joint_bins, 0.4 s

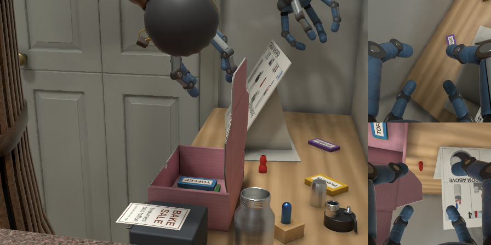R joints 51 45 -121 136 14 -103 49, 438 -35 241, 41 3 -91, 73 59 35, 104, tips 0 -62 179, 62 0 179, 0 62 178, -61 0 179. L joints 50 49 -71 88 66 -73 76, 808 198 300, 31 -49 -81, -65 -73 19, 83, tips 0 52 179, 52 0 179, 0 -52 179, -52 0 179. Torso joints 575. Base. Camera 188 -1175 494, 15 94 -30, 99 -16 0

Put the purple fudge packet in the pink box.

113 138 184 110 176 147 84 136 128 128 128 128 128 128 128 128 128 128 128 128 107 139 122 96 139 131 70 108 128 128 128 128 128 128 128 128 128 128 128 128 128 128 128 128
